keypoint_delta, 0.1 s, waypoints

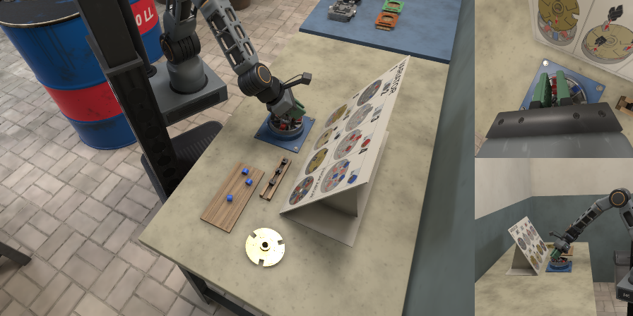R 153 630 657, 70 71 7, 9 0 -100, 13. Base. Camera 706, -4 79 61, 100 5 0

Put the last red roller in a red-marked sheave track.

R500516501502498486500498512 B500500500
